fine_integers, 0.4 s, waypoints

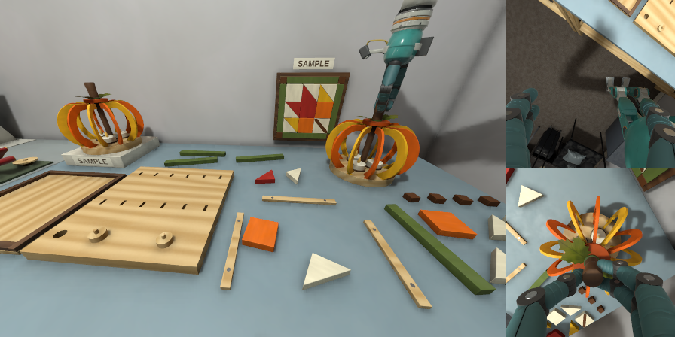R 456 -523 173, -1 0 -100, 41 -91 0, 11, tips 0 -15 144, 12 16 146, -12 12 145. L 299 371 316, 0 0 -100, 0 -100 0, 126, tips 0 75 145, 12 -74 147, -12 -74 147. Base. Head -25 29. Camera 190 -38 236, 79 -37 -48, -43 -90 0
45613,-52260,17284,30702,6634,-132,1134,0,-1455,14439,1151,1577,14597,-1152,1201,14494,29855,37109,31643,31396,41,77,12610,0,7514,14545,1151,-7403,14656,-1151,-7403,14656,0,0,0,-4408,4989

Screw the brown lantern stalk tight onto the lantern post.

45698,-52079,16484,31362,177,-170,13,0,1448,12803,1152,-968,13436,-1151,-774,13541,29954,37095,31656,31400,41,69,12610,0,7514,14544,1151,-7402,14656,-1152,-7403,14656,30,18,-1,-4412,4989
